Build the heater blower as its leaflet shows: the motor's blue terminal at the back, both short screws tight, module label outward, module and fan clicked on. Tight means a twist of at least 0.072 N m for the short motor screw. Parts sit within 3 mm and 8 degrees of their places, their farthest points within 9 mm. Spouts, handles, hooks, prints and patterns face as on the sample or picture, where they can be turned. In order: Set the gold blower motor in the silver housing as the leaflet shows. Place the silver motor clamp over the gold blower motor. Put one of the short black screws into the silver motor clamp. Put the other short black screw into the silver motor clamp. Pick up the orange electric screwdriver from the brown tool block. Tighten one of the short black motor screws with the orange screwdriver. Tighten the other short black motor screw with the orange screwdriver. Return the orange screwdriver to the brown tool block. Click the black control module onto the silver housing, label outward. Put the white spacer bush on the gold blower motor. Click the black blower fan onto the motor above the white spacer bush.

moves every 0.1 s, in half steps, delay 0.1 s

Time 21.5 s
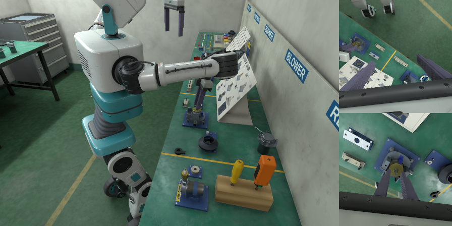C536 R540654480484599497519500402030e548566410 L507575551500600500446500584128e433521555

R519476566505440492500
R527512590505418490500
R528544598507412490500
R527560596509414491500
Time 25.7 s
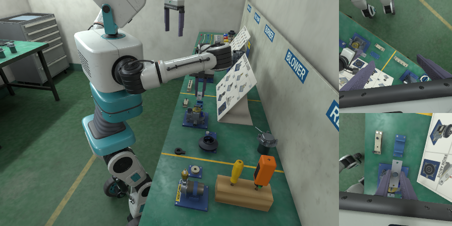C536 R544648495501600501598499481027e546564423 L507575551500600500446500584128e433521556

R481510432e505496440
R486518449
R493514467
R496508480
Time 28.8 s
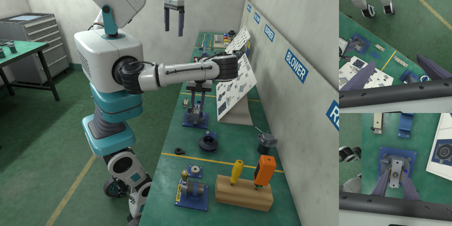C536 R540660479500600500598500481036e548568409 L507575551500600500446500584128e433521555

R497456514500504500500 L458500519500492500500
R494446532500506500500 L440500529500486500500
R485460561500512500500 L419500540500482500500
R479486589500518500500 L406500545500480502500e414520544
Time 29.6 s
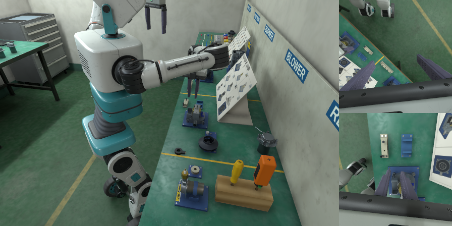C536 R534654503499600499593500464029e544567431 L478575565500600500430500571128e406527568

R482548579502516498500 L446500526500488502500
R485542567502514498500 L458500521500492500500
R490534553502512500500 L471500514500494502500
R493526540502508500500 L483500509500496502500
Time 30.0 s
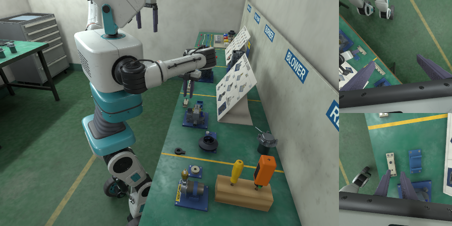C536 R530664520500600499588500453029e537575449 L466575571501600500424500564128e395533572

R496518528502506498500 L494500504
R497510516
R497504508 L500498500500500500500
hold
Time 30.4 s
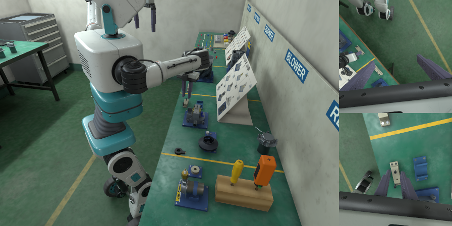C536 R529668526500600500586500448029e533579455 L464575572500600500422500563128e393534572

L500500498
hold
R502502500
R502508498
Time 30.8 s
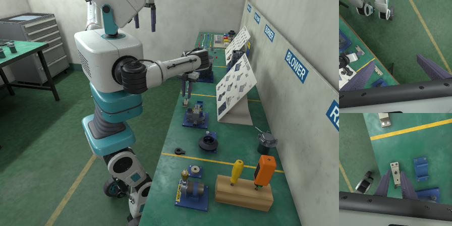C536 R529668527500600500586500448029e533579455 L464575572500600500422500563128e393534572

R500518498
R500518498
R500514498
R500508498
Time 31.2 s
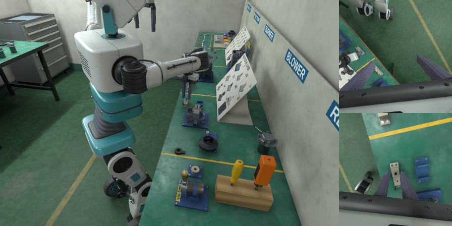C536 R529671526500600500586500448029e532580455 L464575572500600500422500563128e393534572

hold
hold
R500500500500500500471
hold
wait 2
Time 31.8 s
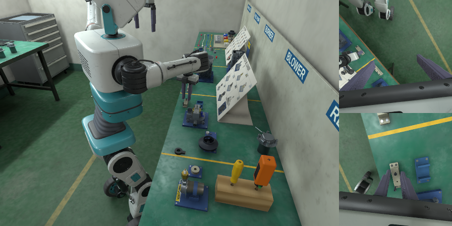C536 R529672526500600500586500448029e533581455 L464575572500600500422500563128e393534572

hold
hold
hold
hold
R500490500
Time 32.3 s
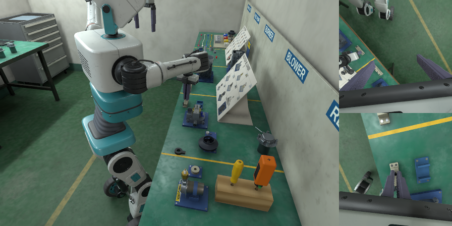C536 R529672526500600500586500448008e533581455 L464575572500600500422500563128e393534572

R500474498
R505452490500504500500
R508438479500506502500
R518438447500514502500e532448448
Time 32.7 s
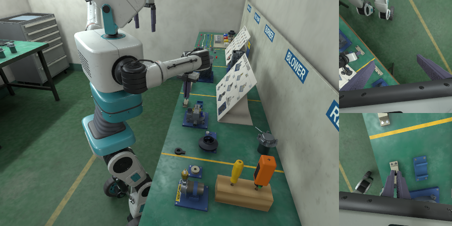C536 R529666525501600500585500447008e534577453 L464575572500600500422500563128e393534572

R529448416498522500500
R534456402498526500500
R532462402498526502500
R529472412498524502500
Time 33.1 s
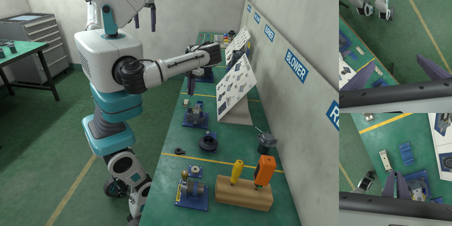C536 R535654510501600501577500436008e542567438 L464575572500600500422500563128e393534572

R526482422498520502500
R521492437498516500500
R516500451500512500500
R511504467500508500500
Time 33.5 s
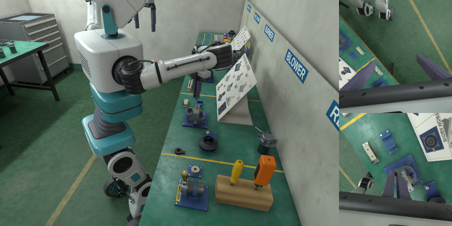C536 R540650493500600500566500425008e546563421 L464575572500600500422500563128e393534572

R508504481498506500500
hold
hold
R500500500
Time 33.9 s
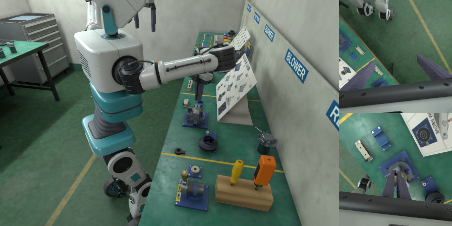C536 R542651488500600500562500422008e547563416 L464575572500600500422500563128e393534572

hold
hold
R500504500
R500510500
R500512500
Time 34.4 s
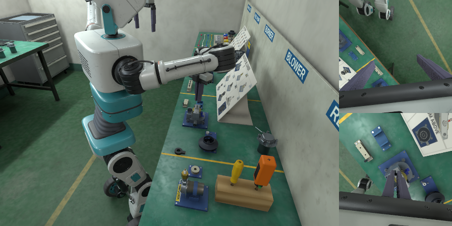C536 R542651488500600500563500422008e547563416 L464575572500600500422500563128e393534572

R500512500
R500512500
R500512500
R500512500
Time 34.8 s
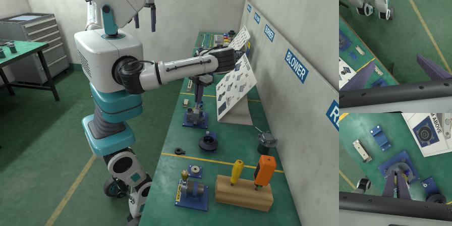C536 R542654488500600500563500422008e547564417 L464575572500600500422500563128e393534572

R500512500
R500510500502500500500
R500510500
R500510500
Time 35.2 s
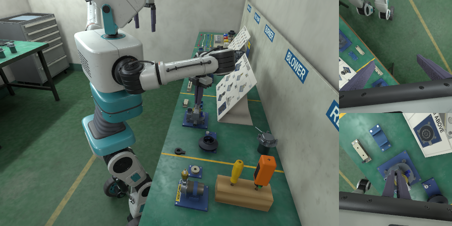C536 R542656488500600500563500422008e547566417 L464575572500600500422500563128e393534572

R500510500
hold
R502502500
hold
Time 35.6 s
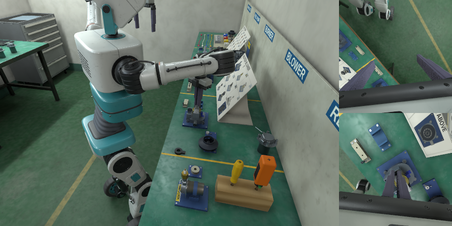C536 R542658488500600500563500422008e547567417 L464575572500600500422500563128e393534572

hold
R500498500500500500510
hold
hold
R500500500
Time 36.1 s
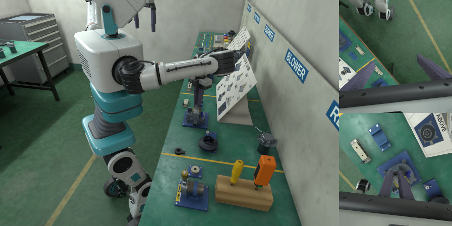C536 R542658488500600500563500422018e547567417 L464575572500600500422500563128e393534572

hold
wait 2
R500488500
R496476504500502500512
R482470525500510500500
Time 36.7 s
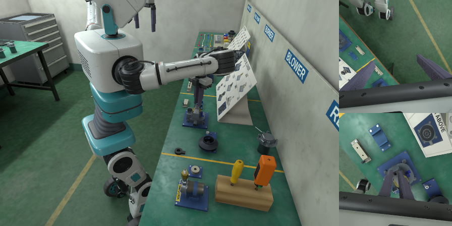C536 R542656488500600500562500422018e547566417 L464575572500600500422500563128e393534572

R466478548500518500500
R453506567500526500500e484498573
R446536574500530500500e479514589
R451552568500526500500e478526583
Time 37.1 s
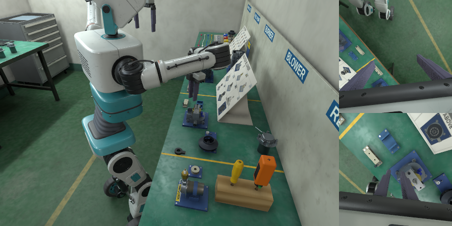C536 R534655499500600500550500413030e545564426 L464575572500600500422500563128e393534572

R459554557500522500500
R468546546502518500500
R475534534502514500500
R482522523502508500500
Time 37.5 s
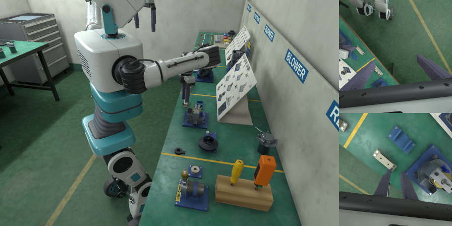C536 R525665511500600500535500406030e540570442 L464575572500600500422500563128e393534572

R489514513500504500500
R498508506500502500500
R500502502
hold
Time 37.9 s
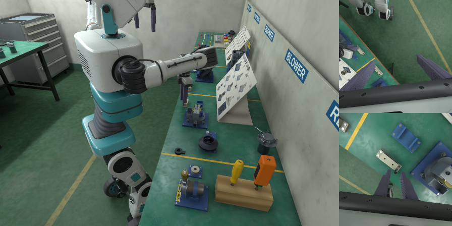C536 R523668514500600500532500405030e538573446 L464575572500600500422500563128e393534572

hold
R500508500
R500518500
R500520500
R500514500
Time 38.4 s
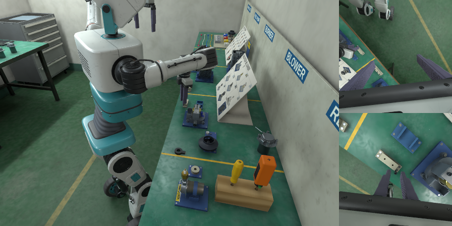C536 R523670514500600500532500405030e538574446 L464575572500600500422500563128e393534572

R500508500
hold
hold
R500500500500500500470
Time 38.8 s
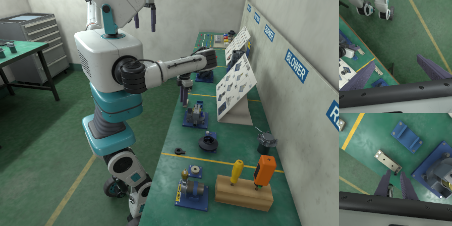C536 R523672514500600500532500405030e538575446 L464575572500600500422500563128e393534572

hold
hold
hold
hold
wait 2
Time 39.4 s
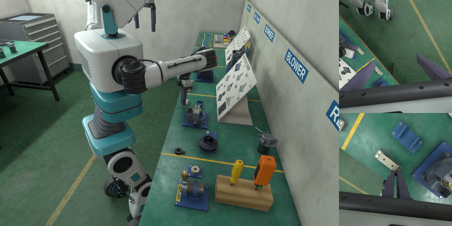C536 R523672514500600500532500405008e538575446 L464575572500600500422500563128e393534572

hold
R500488500
R500476498
R503456492500502500500
R506440480500504500500
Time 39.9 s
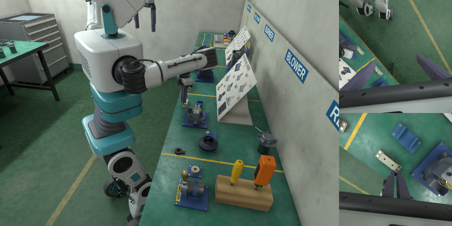C536 R523668513500600500532500405008e539574446 L464575572500600500422500563128e393534572

R516434453500510500500
R526438426500518500500
R531444410500522502500
R531448406498522502500
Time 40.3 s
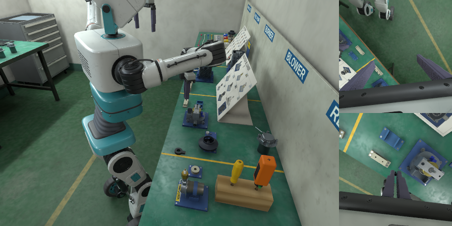C536 R528654502501600501523501403008e543565434 L464575572500600500422500563128e393534572

R531456406498522502500e511464405
R531464408498520500500
R529482416498518500500
R524502428498516500500
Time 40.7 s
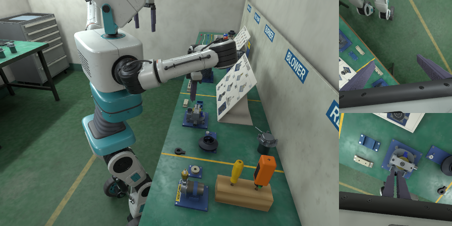C536 R534645482500600501507501400008e546557412 L464575572500600500422500563128e393534572

R518518447498512502500
R515526465498508500500
R510522479498506500500
R505514486
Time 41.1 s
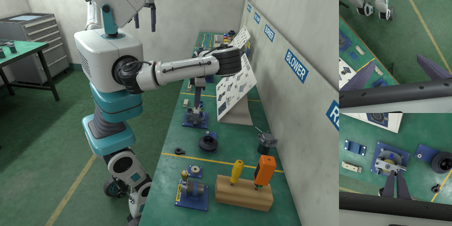C536 R538649471500600500499500400008e546559400 L464575572500600500422500563128e393534572

R502508494
hold
hold
hold
R498502500
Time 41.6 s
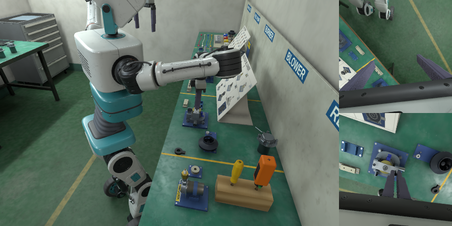C536 R538651470500600500498500400008e546560399 L464575572500600500422500563128e393534572

R498506500
R500510500
R500510502
R500510502
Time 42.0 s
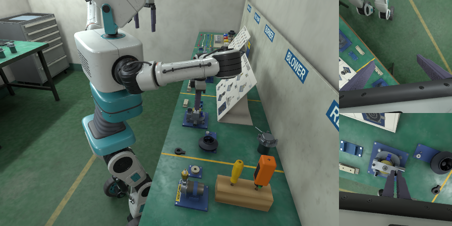C536 R538652470500600500498500400008e547561399 L464575572500600500422500563128e393534572

R500512500
R500512500
R500512500
R500512500
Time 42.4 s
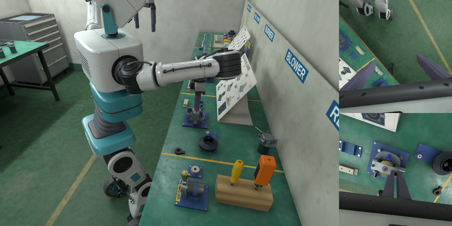C536 R538655470500600500498500400008e547562400 L464575572500600500422500563128e393534572

R500512500
R500510500
R502508500
R502506500
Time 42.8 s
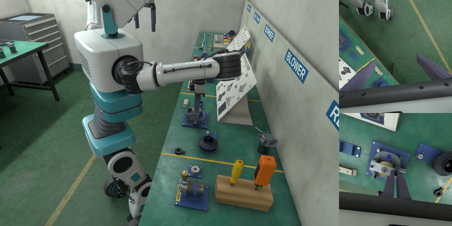C536 R538657470500600500498500400008e547563401 L464575572500600500422500563128e393534572

R500504500
hold
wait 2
R500498502500500500510
hold
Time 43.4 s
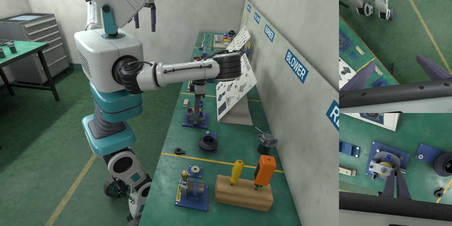C536 R538658470500600500498500400008e547564401 L464575572500600500422500563128e393534572

hold
hold
hold
hold
R500488498
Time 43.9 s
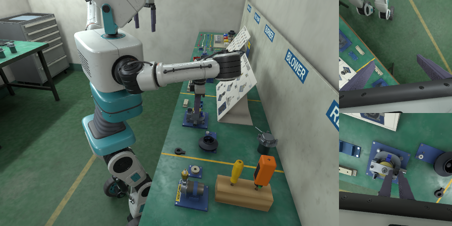C536 R538658471500600500498500400018e547563401 L464575572500600500422500563128e393534572

R502474494500500500540
R508458477500500500540
R516448453500500500540
R528450424500500500540e477482412
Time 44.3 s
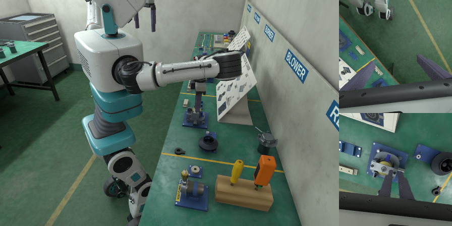C536 R539652468500600500498500400018e546561397 L464575572500600500422500563128e393534572

R536458400500502500540
R539462391498502500521
R541464389498500500500
R541464389
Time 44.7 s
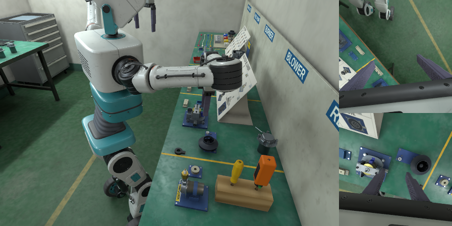C536 R546642449500600501497501400062e540561375 L464575572500600500422500563128e393534572

R541464391
R541464391
R541462389
R541462387
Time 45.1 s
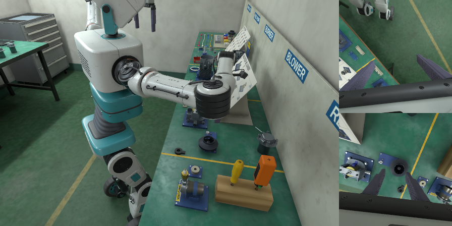C536 R554634425500600501498501400062e527568354 L464575572500600500422500563128e393534572

R543464389
R543464389
R543462389
R541462389
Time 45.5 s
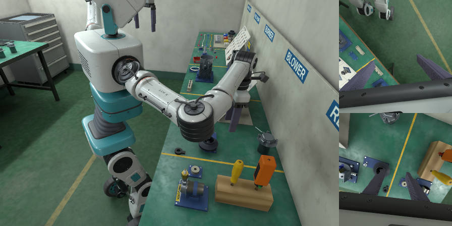C536 R563626401500600501498501400062e516577344 L464575572500600500422500563128e393534572

R541464389
R541468389496502500500
R541474391e498508500 Le500500500
R538486401
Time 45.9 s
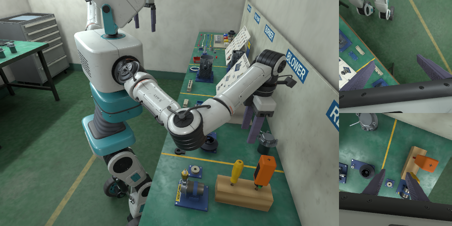C536 R572619378500600501497501400062e512580341 L464575572500600500422500563128e393534572

R535498412
R527508430
R520510447
R515508463
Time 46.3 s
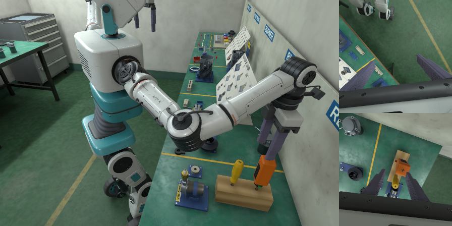C536 R578618359499600501497501400062e512581341 L464575572500600500422500563128e393534572

R510506479
R505504490
hold
hold
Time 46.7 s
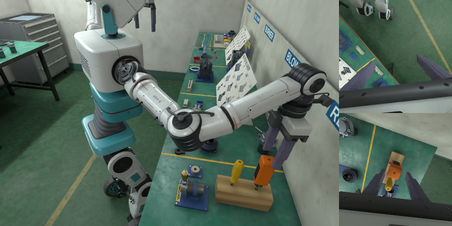C536 R580619354500600500497500400062e512580341 L464575572500600500422500563128e393534572

hold
R500504502500510500500
R498512504500520500500
R498536506500522500500
R498562506500520500500
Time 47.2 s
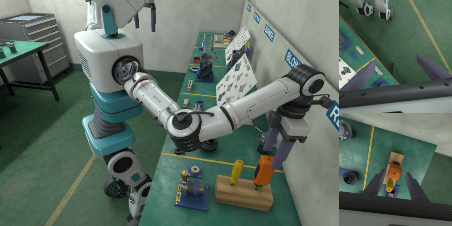C536 R580621354500600500490500401062e512581341 L464575572500600500422500563128e393534572

R498578502e483524493
R500582500
R500572500
R500556500
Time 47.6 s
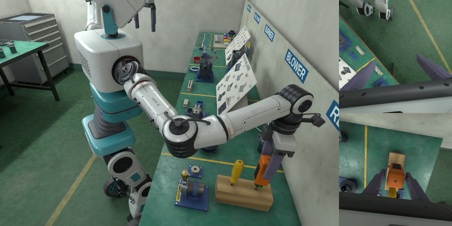C536 R580636355500600500481499402062e508585340 L464575572500600500422500563128e393534572

R500538500
R500524500
hold
hold
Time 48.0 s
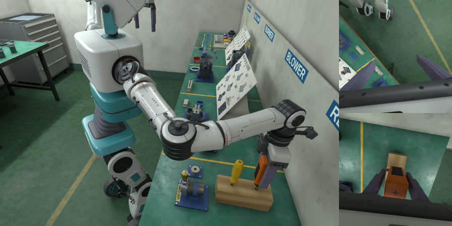C536 R580645355500600500481500402062e507585339 L464575572500600500422500563128e393534572

R500500500502500500460
R500500500500500500460
R500500500500502500460
R500500500500500500460
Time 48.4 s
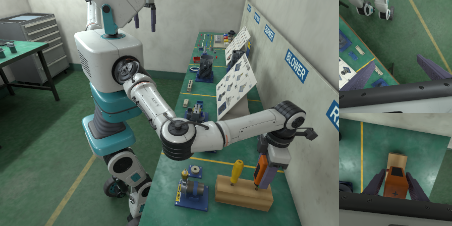C536 R580646355500600500481500402058e507586339 L464575572500600500422500563128e393534572

R500500500500500500460
R500500500500500500490
R500500500500500500490
R500500500500500500490
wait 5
R500486500
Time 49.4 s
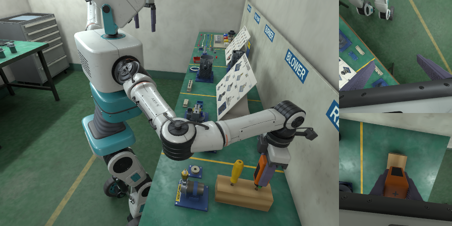C536 R580646355500600500480500402042e507585339 L464575572500600500422500563128e393534572

R500470500
R500440502
R500412504
R499392510
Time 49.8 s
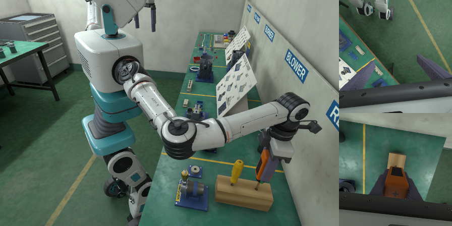C536 R580637355500600500480500402042e507585339 L464575572500600500422500563128e393534572

R497390518
R492422523
R492462523
R492480523
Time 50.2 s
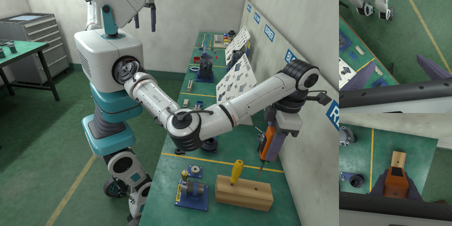C536 R579618358500600500480500402042e512580341 L464575572500600500422500563128e393534572

R494482526
R492482527
R492482525
R492482525e500484500 Le500500500
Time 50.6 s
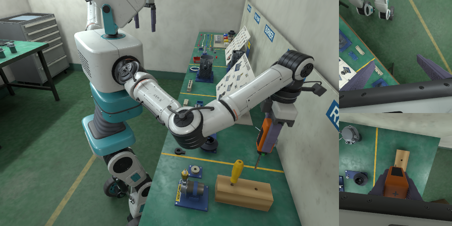C536 R577614364500600500480500402042e513579342 L464575572500600500422500563128e393534572

R489484541e504484500
R478488583e512486507
R469490612
R465496620
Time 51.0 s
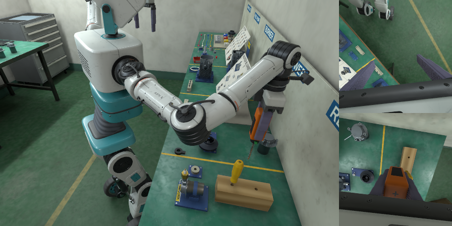C536 R574612377500600499480499402042e514576343 L464575572500600500422500563128e393534572

R464502622
R466504622 L500500500
R466504622
R465504622e550490548
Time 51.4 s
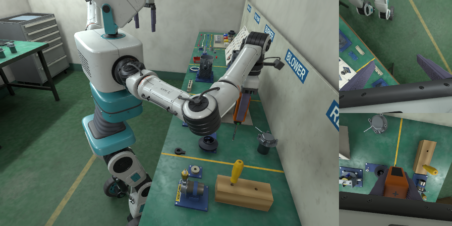C536 R566613403500600499480499402042e521573348 L464575572500600500422500563128e393534572

R465504622502500500500e552492554
R466504622
R466502622
R466502622
